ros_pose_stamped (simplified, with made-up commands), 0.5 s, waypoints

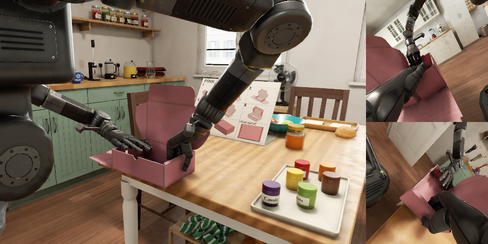R 423 -96 37, 18 0 -98, -13 99 -2, 10, tips 15 37 124, 21 63 125, 4 60 126, -12 57 122, -27 59 109. L 397 125 2, -10 -47 -88, -6 88 -47, 27, tips 52 -105 74, 26 -141 101, 4 -154 101, -17 -145 98, -40 -123 85. Base. Camera -186 -553 353, 78 58 -22, 60 -80 1
right_pose: {position: {x: 0.4234, y: -0.0959, z: 0.0374}, orientation: {x: -0.067, y: 0.994, z: -0.005, w: 0.088}}
right_gripper: {position: 0.0095}
right_thumb: {thumb_x: 0.0154, thumb_y: 0.0366, thumb_z: 0.1235}
right_index: {index_x: 0.0210, index_y: 0.0625, index_z: 0.1250}
right_middle: {middle_x: 0.0037, middle_y: 0.0596, middle_z: 0.1256}
right_ring: {ring_x: -0.0124, ring_y: 0.0571, ring_z: 0.1217}
right_little: {little_x: -0.0272, little_y: 0.0586, little_z: 0.1093}
left_pose: {position: {x: 0.3975, y: 0.1245, z: 0.0019}, orientation: {x: 0.019, y: -0.968, z: 0.244, w: 0.056}}
left_gripper: {position: 0.0272}
left_thumb: {thumb_x: 0.0520, thumb_y: -0.1050, thumb_z: 0.0741}
left_index: {index_x: 0.0263, index_y: -0.1406, index_z: 0.1007}
left_middle: {middle_x: 0.0042, middle_y: -0.1538, middle_z: 0.1015}
left_ring: {ring_x: -0.0175, ring_y: -0.1450, ring_z: 0.0979}
left_little: {little_x: -0.0401, little_y: -0.1229, little_z: 0.0850}
base: {forward: 0.0000, left: 0.0000, turn_left: 0.000}

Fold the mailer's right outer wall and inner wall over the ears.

right_pose: {position: {x: 0.4235, y: -0.0960, z: 0.0376}, orientation: {x: -0.067, y: 0.994, z: -0.005, w: 0.088}}
right_gripper: {position: 0.0106}
right_thumb: {thumb_x: 0.0154, thumb_y: 0.0356, thumb_z: 0.1235}
right_index: {index_x: 0.0210, index_y: 0.0628, index_z: 0.1249}
right_middle: {middle_x: 0.0037, middle_y: 0.0586, middle_z: 0.1256}
right_ring: {ring_x: -0.0134, ring_y: 0.0572, ring_z: 0.1217}
right_little: {little_x: -0.0273, little_y: 0.0586, little_z: 0.1093}
left_pose: {position: {x: 0.3893, y: 0.1246, z: -0.0018}, orientation: {x: 0.027, y: -0.966, z: 0.242, w: 0.088}}
left_gripper: {position: 0.0288}
left_thumb: {thumb_x: 0.0553, thumb_y: -0.1036, thumb_z: 0.0754}
left_index: {index_x: 0.0266, index_y: -0.1433, index_z: 0.0971}
left_middle: {middle_x: 0.0042, middle_y: -0.1532, middle_z: 0.1019}
left_ring: {ring_x: -0.0174, ring_y: -0.1443, ring_z: 0.0981}
left_little: {little_x: -0.0397, little_y: -0.1223, little_z: 0.0854}
base: {forward: 0.0000, left: -0.0001, turn_left: 0.000}
